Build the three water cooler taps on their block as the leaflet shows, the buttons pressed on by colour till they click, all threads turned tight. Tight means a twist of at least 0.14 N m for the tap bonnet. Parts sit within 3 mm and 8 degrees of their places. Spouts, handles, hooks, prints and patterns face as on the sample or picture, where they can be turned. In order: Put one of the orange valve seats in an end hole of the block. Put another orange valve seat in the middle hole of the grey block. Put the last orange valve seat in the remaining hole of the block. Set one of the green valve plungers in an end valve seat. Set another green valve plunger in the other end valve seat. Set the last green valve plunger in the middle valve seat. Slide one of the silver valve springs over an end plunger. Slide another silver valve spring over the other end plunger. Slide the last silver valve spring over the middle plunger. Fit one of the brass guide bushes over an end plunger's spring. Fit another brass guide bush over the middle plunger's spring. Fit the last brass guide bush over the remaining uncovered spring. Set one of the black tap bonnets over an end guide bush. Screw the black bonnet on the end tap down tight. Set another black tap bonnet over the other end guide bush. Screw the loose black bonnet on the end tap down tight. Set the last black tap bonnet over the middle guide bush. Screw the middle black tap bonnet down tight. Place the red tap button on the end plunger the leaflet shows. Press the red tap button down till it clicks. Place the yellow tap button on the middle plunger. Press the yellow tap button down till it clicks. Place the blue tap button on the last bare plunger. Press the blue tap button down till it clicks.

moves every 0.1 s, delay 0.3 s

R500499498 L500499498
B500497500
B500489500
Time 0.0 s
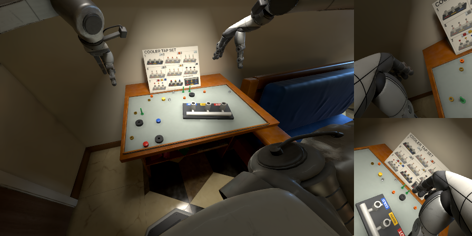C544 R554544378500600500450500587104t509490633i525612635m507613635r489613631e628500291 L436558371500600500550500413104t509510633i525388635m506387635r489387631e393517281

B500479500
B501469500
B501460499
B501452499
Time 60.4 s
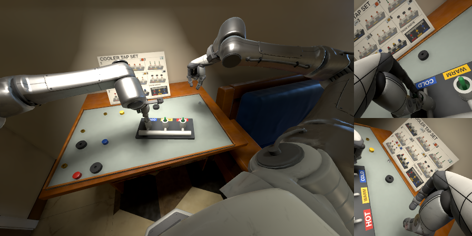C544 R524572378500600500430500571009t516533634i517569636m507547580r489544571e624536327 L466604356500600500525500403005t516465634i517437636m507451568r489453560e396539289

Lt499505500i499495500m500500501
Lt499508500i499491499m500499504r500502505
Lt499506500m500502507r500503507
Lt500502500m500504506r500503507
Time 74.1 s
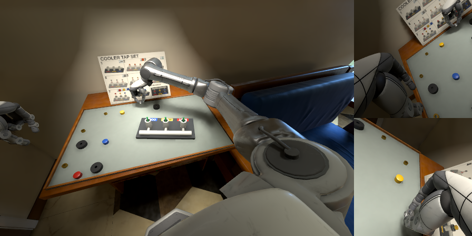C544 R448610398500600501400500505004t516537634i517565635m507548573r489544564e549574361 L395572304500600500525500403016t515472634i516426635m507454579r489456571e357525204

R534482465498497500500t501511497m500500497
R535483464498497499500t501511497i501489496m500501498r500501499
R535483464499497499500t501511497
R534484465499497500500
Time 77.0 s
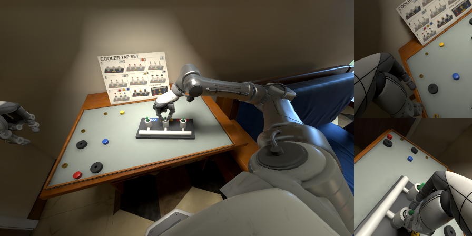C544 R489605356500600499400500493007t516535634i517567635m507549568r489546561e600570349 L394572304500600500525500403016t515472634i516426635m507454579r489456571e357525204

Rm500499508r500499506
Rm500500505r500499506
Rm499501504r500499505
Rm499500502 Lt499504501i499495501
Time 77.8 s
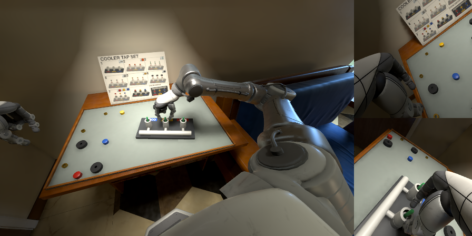C544 R489605356500600499400500493016t515528634i517574636m506548577r489544571e600570349 L394572304500600500525500403019t514474635i516423636m507453580r489456571e357525204

hold
Rm500499502
Li500499500
Rm500500501
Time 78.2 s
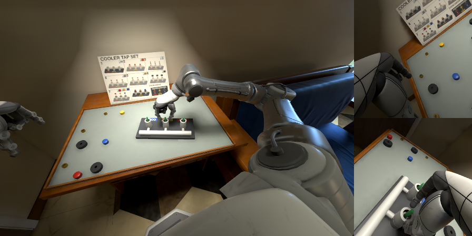C544 R489605356500600499400500493016t515528634i517574636m507548579r489543571e600570349 L394572304500600500525500403070t509508634i516390635m507453580r489456571e357525204

hold
R501498499 L501501499t501495501i500501501
R501490500500504500500 L499509499t501492501i500504501
R502480502500510500500 L497519499501500500500t502489501i500508501
R508472511500514500500 L494531498t502489500i500510500
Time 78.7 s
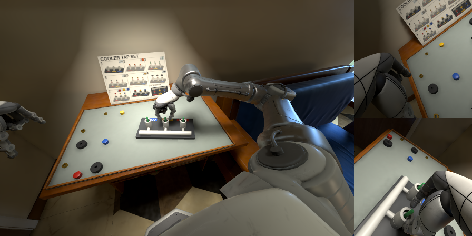C544 R489605356500600499400500493016t515528634i517574636m507547580r489543571e600570349 L394572304500600500525500403073t509510633i516389635m507453580r489456571e357525204

R515468522500517500500 L492540498502500501500t502489499i500510500e497511496
R520469529500518500500 L492545498t502490495i500510498
R522470532501518500500 L492546499t502490492i500510495
R523472533501518500500 L491547499502500500500t503490490i500510492
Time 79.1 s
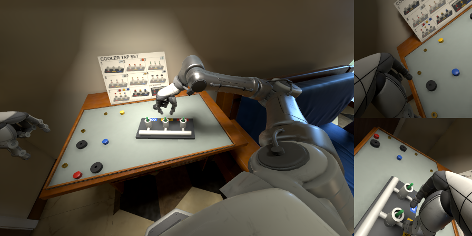C544 R492595360500600499400500509016t515528634i517574636m507547580r489543571e602566349 L392583304500600501525501403054t511497634i516399635m507453580r489456571e356528203

R523474534500518500500 L491547499t502490493i500510490
R523474535500518499500 L492545498502500501500t502490496i500509493
R523476535501518499500 L493540498i501510497
R523479534501518499500 L495531499502500501500i501509499
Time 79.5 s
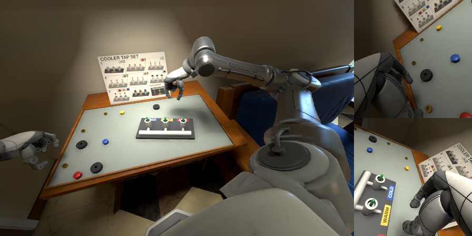C544 R501583374499600500407499536016t515528634i517574636m507547580r489543571e608556346 L388604304500600503525503403033t514483625i516413629m507453580r489456571e355535202

R522483531501518500500 L497520499i501505500
R517490524501515500500 L499509498t500498500i500503500
R511498515501511499500 L501502499t501496500
R506501507501506499500 Lt499502500i500504499
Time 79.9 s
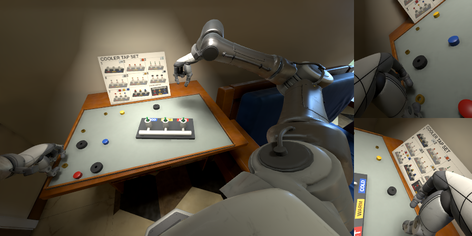C544 R511573390500600499420500560016t515528634i517574636m507547580r489543571e610550344 L386620304499600505524505403020t515475622i517425624m507453580r489456571e354543203

Lt500499500i500501500
R500500499500501500500 Lt500498500
hold
L500499499
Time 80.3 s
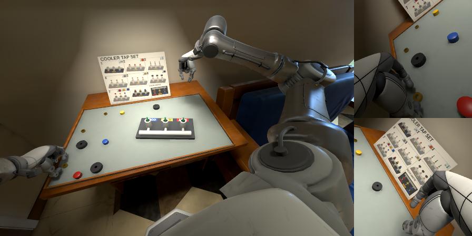C544 R515572396500600500429500571016t515528634i517574636m507547580r489543571e610549343 L385622304498600505525505403017t516474622i518428623m507453580r489456571e354544203

hold
hold
R500499498
R499499498
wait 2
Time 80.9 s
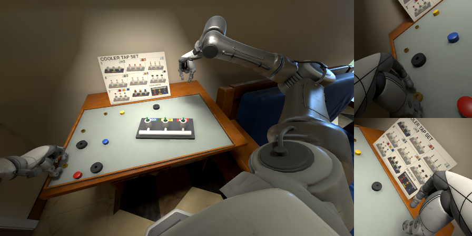C544 R515572396500600500430500571016t515528634i517574636m507547580r489543571e610549343 L385622304498600505525505403015t516471622i517427624m507453580r489456571e354544203

hold
L500505499
L500510499
L501510499e499503504
L501507499
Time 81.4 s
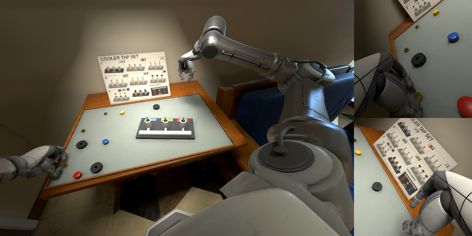C544 R515572396500600500430500571016t515528634i517574636m507547580r489543571e610549344 L385622304498600505525505403015t516471622i517427624m507453580r489456571e354544203

L500503499
hold
hold
Lt500499501i500502500
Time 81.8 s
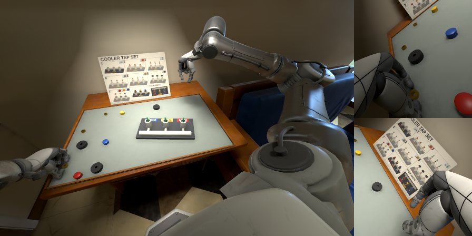C544 R515573396500600500430500571016t515528634i517574636m507547580r489543571e610549344 L385626304498600505525505403015t516471622i517427624m507453580r489456571e354546204

Lt501496501i501505500
hold
Li501506500
Lt501495500i501505500
Li500505500
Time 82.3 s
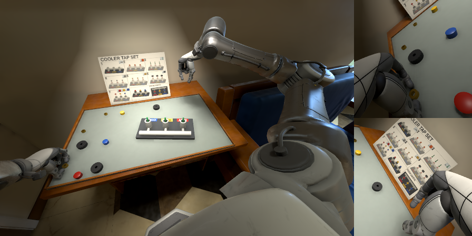C544 R515573396500600500430500571016t515528634i517574636m507547580r489543571e610549344 L385626304499600505524505403014t516471622i518428624m507453580r489456571e353546205

Lt501495500i500506500
Lt500500501i500503500
Lt500498500i500503499m500500499r500500499
Lt500498499m500499498r500500497
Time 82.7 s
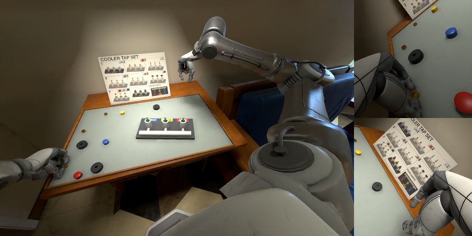C544 R514573396500600500430500571016t515528634i517574636m507547580r489543571e610549344 L385626304498600505524505403007t517468622i519434624m507453580r489456571e353546205

Lt500496499m500500497
L500501499i501504499m500500497r500500497
L501500498
L501499498
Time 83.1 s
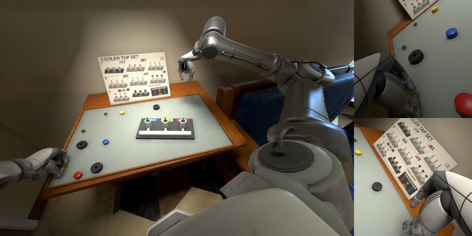C544 R515573396500600500430500571016t515528634i517574636m507547580r489543571e610549344 L385626304498600505525506403007t517467622i518435624m507453578r489456569e353546205

L500498499m500500498r500499499
hold
hold
hold
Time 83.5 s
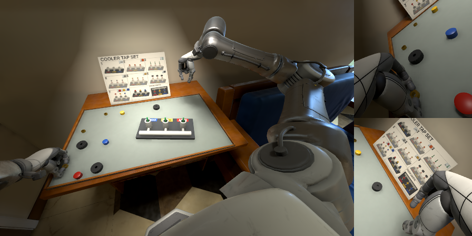C544 R515573396500600500430500571016t515528634i517574636m507547580r489543571e610549344 L385626304498600505525505403006t517467622i519436624m507453576r489456567e353546204

L506491501500501500500
L515483504500503500500
L529481510500504500500
L541482516500505500500
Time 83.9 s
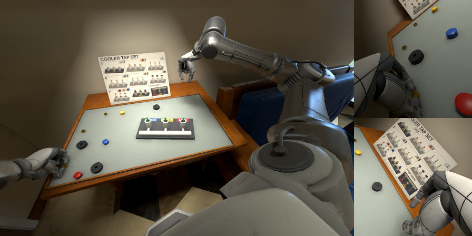C544 R515573396500600500430500571016t515528634i517574636m507547580r489543571e610549344 L385626304498600505524505403006t517467622i519436624m507453574r489455566e354546204

L548484519500506500500
L550485520500506500500
L550486519500506500500e507502549
L550486519500506500500
